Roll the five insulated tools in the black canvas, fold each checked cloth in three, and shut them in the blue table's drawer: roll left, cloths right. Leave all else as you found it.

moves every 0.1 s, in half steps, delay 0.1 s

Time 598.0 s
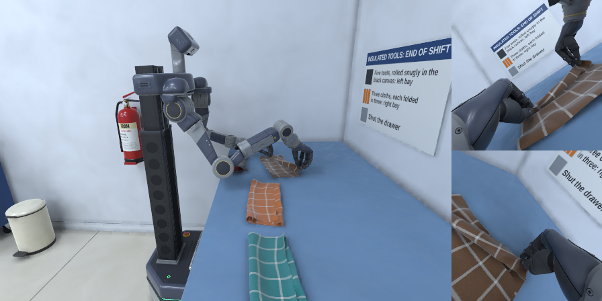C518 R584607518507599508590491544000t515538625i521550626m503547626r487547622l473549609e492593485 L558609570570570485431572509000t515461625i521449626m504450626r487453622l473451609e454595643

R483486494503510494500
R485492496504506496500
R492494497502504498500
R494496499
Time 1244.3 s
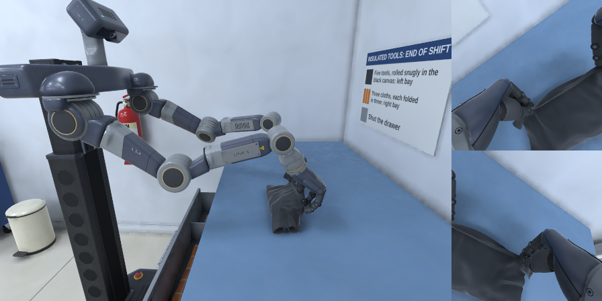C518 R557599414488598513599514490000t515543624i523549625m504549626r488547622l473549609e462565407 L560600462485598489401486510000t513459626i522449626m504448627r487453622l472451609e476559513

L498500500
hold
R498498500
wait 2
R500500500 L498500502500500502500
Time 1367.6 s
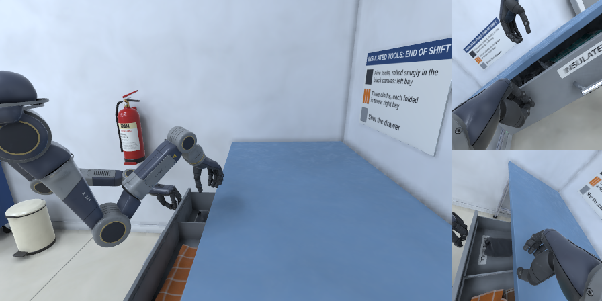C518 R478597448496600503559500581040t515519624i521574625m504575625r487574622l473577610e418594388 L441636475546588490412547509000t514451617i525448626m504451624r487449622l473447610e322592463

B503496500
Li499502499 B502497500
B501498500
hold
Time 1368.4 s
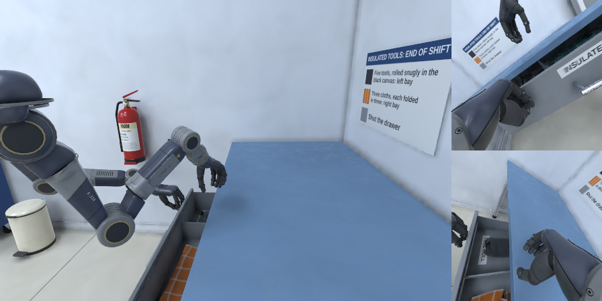C518 R480597448496600503559500581040t515519624i521574625m504575625r487574622l473577610e421594388 L444636475546588490412547509000t514451618i525448626m504450624r487449622l473447610e325592462

B504494500
B504493500
B504492500
B505492500
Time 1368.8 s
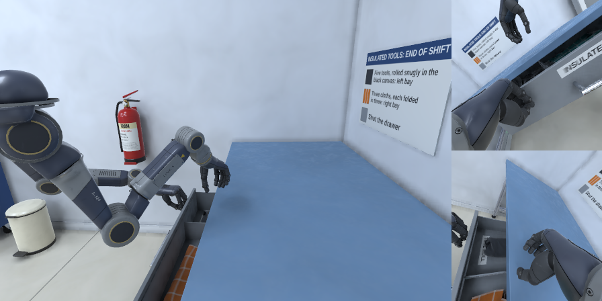C518 R484597447496600503559500581040t515519624i521574625m504575625r487574622l473577610e424594387 L447636474546588490412547509000t514451618i525448626m504450624r487449622l473447610e328592462

B505492500
B505491500
B505491500
B505492500
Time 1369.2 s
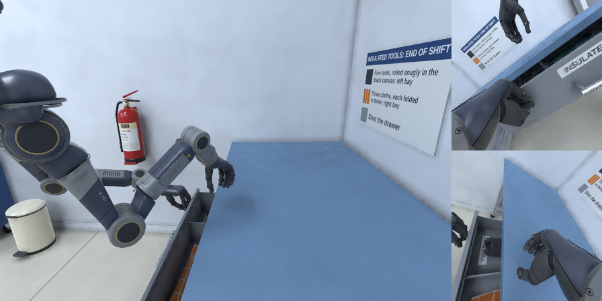C518 R488597447496600503559500581040t515519624i521574625m504575625r487574622l473577610e428594387 L452636474546588490412547509000t514451618i525448626m504450624r487449622l473447610e332592462

B505493500
B504493500
B503494500
B503495500
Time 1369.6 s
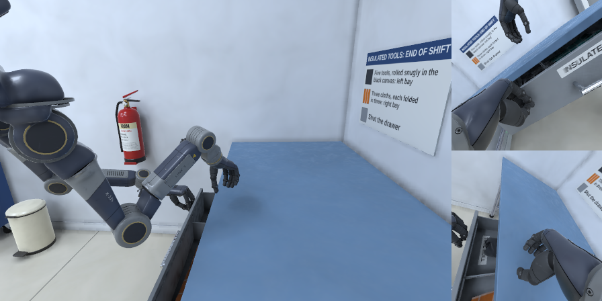C518 R492597447496600503559500581040t515519624i521574625m504575625r487574622l473577610e432594387 L456636473546588490412547509000t514451618i525448626m504450624r487449622l473447610e336592461

B503496500
hold
B500499500
B500498500
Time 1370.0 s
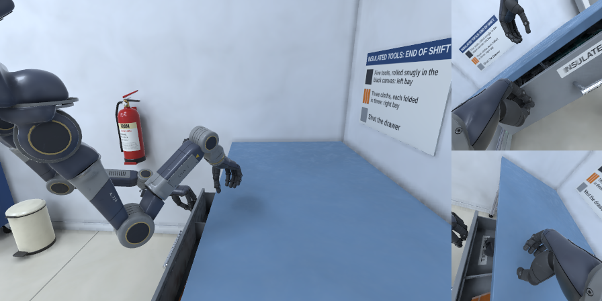C518 R494597446496600503559500581040t515519624i521574625m504575625r487574622l473577610e434594386 L457636473546588490412547509000t514451618i525448626m504450624r487449622l473447610e338592461

B502497500
B503496500
B504494500
B504492500
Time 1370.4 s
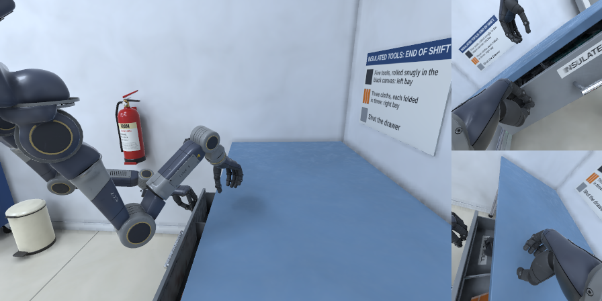C518 R495597446496600503559500581040t515519624i521574625m504575625r487574622l473577610e435594386 L459636473546588490412547509000t514451618i525448626m504450624r487449622l473447610e339592461

B505492500
B504493500
Lt495505503 B504494500
B503495500
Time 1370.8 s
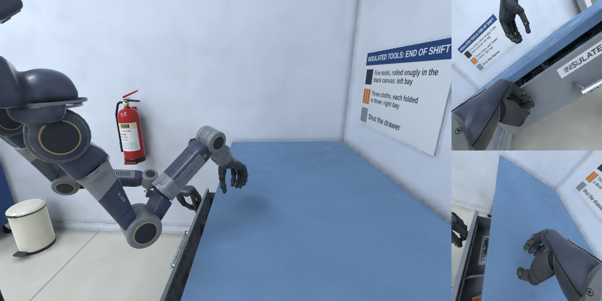C518 R499597446496600503559500581040t515519624i521574625m504575625r487574622l473577610e439594386 L463636473546588490412547509000t514451618i525448626m504450624r487449622l473447610e343592461

hold
Lt495506502
hold
hold
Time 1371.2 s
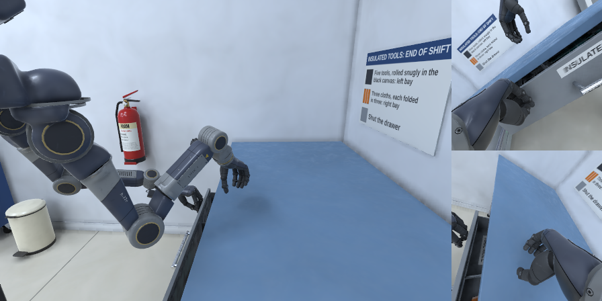C518 R500597446496600503559500581040t515519624i521574625m504575625r487574622l473577610e441594386 L464636472546588490412547509000t514450618i525448626m504449625r487449622l473447610e344592460

hold
hold
L502500499500500497500
L504500499499500496500t495513503i499500500m501500500
L509504498500500493500
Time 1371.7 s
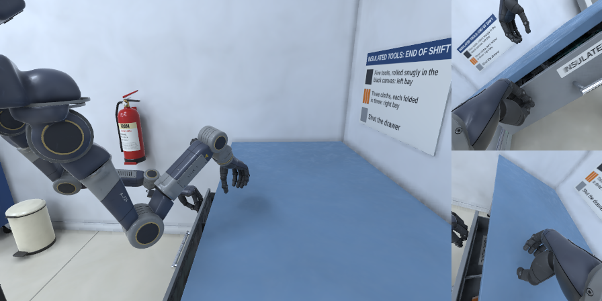C518 R500597446496600503559500581040t515519624i521574625m504575625r487574622l473577610e441594386 L464636473547588490412547509000t514450618i525448626m504450625r487449622l473447610e345592460

L515506497500500490500t495513503i499501500
L518508494499500488500t495511503m500499501
L518508494499500488500i499501500
L519510496498502487500t500507501i499501500m500499501
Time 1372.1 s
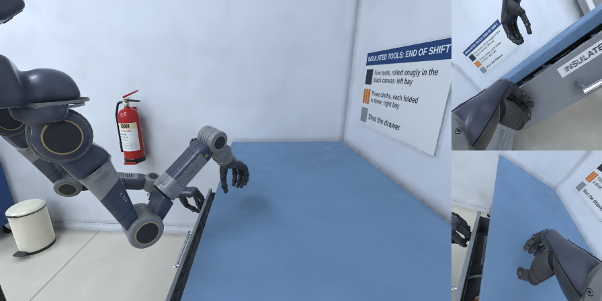C518 R500597446496600503559500581040t515519624i521574625m504575625r487574622l473577610e441594386 L467637472553584490416554508000t510463621i524448626m504450625r487449622l473447610e347593458

L518508497499502486500t502494498i498507498m500501499
L518504497501500487500t504481493i498513495m500504497
L515504497499500488500t505473489i498515493m500505497
L515504497500500493500t504481492i498509495m500503498
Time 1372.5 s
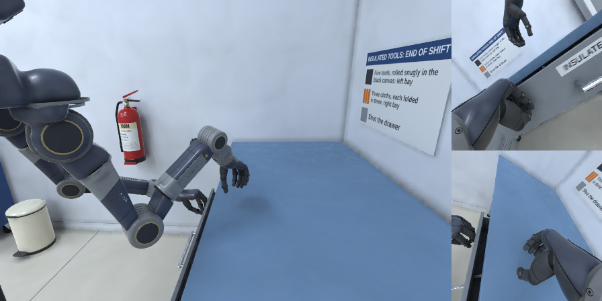C518 R500597446496600503559500581040t515519624i521574625m504575625r487574622l473577610e441594386 L471639472561578488422562508000t511462620i522455624m504453623r487449622l473447610e352593455

L516502498499498496500t503491497i500503498m500502499
L513502498t503500500i504499501m500501500
L512500499500500497500t502507502i504495502m500499501
L510500497m500498501
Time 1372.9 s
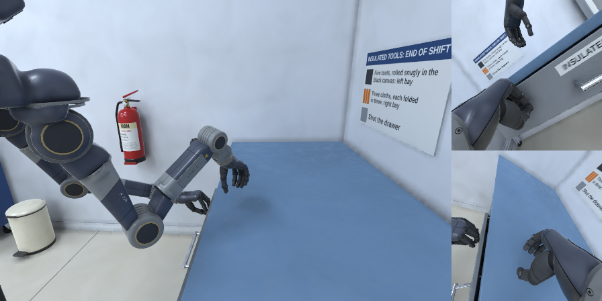C518 R500597446496600503559500581040t515519624i521574625m504575625r487574622l473577610e441594386 L475639471565575488425566507000t511459620i521455624m504451624r487449622l473447610e356592454

L509500498t501504501m500498501
L506500498499500498500t502496499i500499500m500499500
Lt503484495i499505498m500502499
Lt504474489i499510494m500504497
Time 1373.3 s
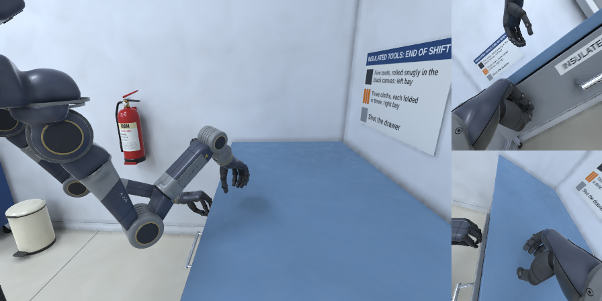C518 R500597446496600503559500581040t515519624i521574625m504575625r487574622l473577610e441594386 L477640471566574488426567507000t512465621i521455624m504453624r487449622l473447610e359591453

Lt503483494i499506497m500502499
Lt502494498i502502499m501500500
Lt502504501i504499501m500498501
Lt501506501i501497501m500497501
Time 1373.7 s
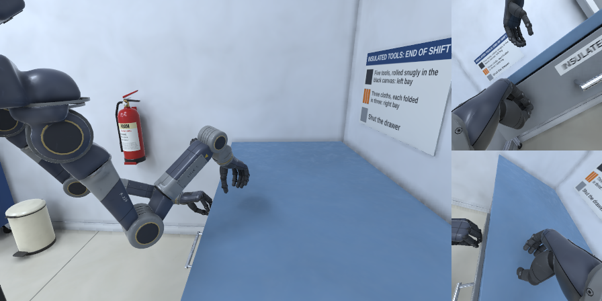C518 R500597446496600503559500581040t515519624i521574625m504575625r487574622l473577610e441594386 L477640471566574488426567507000t512459621i521453624m504452624r487449622l473447610e359591453

L502498499t500505501
L502498499t500498499i499502499m500499501
L503498498t502485495i499506497m500501500
L506498498t503475489i499510494m500504498
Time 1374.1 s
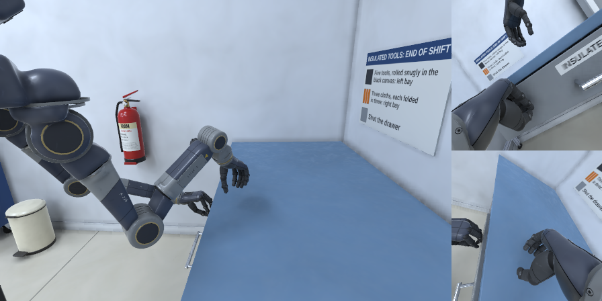C518 R500597446496600503559500581040t515519624i521574625m504575625r487574622l473577610e441594386 L477640471566574488426567507000t513464621i521455624m504453623r487449622l473447610e360591453

L506498498t502483493i500505497m500502499
L507498500t502494498i502500500m500499501
L509498499t502503501i503496502m500497502
L509498499t500506502i500495502
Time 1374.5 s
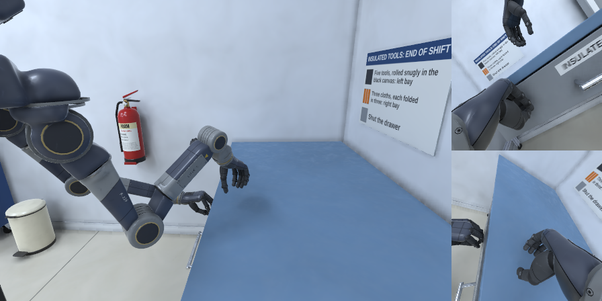C518 R500597446496600503559500581040t515519624i521574625m504575625r487574622l473577610e441594386 L478640471566574488426567507000t512460620i522455624m504453624r487449622l473447610e361590453

L508498497t500505501i500497501m500497501
L506498498t500498499i500502499m500499500
L503498498t502485495i499509496m500501499
Lt504475489i498514493m500504497
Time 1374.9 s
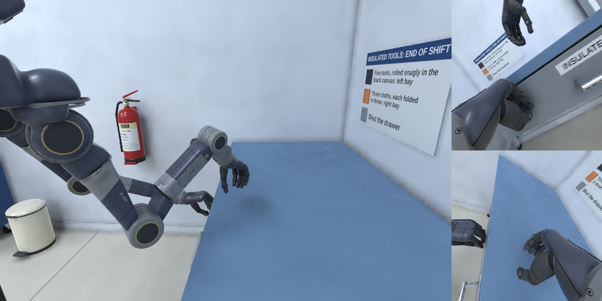C518 R500597446496600503559500581040t515519624i521574625m504575625r487574622l473577610e441594386 L480640471566574488426567507000t513464621i522451625m504453624r487449622l473447610e363589454

Lt503481492i498510495m500503498
Lt502491497i500505498m500501500
Lt501501500i501500500m501499501
Lt500508503i499496502m500497502
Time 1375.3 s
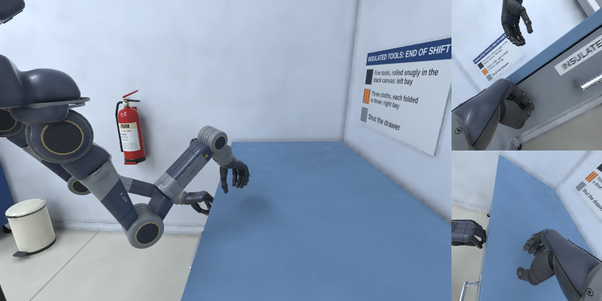C518 R500597446496600503559500581040t515519624i521574625m504575625r487574622l473577610e441594386 L480640471566574488426567507000t513457620i523455624m503453623r487449622l473447610e364589453

L502496499t500507502
L503496498t500504501
L504496499t501496499i499503499m500498501
L504498499t502484494i498509496m500501499
